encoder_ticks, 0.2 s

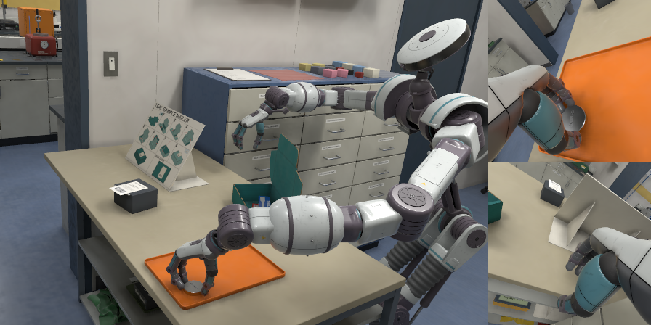R joints 49 79 -25 119 66 -56 22, 645 -410 140, 6 2 -100, 96 26 6, 50, tips 21 23 153, 30 93 155, 6 94 154. L joints 90 46 -61 51 94 -57 -40, 918 474 24, -1 -1 -100, -83 55 0, 46, tips 21 -25 153, 33 -94 154, 8 -90 154. Torso joints 460. Base. Camera 1008 1533 759, -17 -93 -33, -99 15 9
2602,2942,1766,3404,2802,1409,2301,50,21,23,153,30,93,155,6,94,154,3076,2571,1350,2626,3117,1396,1598,46,21,-25,153,33,-94,154,8,-90,154,460,0,0,2048

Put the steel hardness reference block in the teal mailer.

2601,2945,1767,3405,2803,1411,2302,50,22,23,153,29,93,155,6,94,154,3080,2579,1353,2643,3112,1390,1611,27,25,-62,142,32,-74,150,8,-72,149,460,0,0,2048
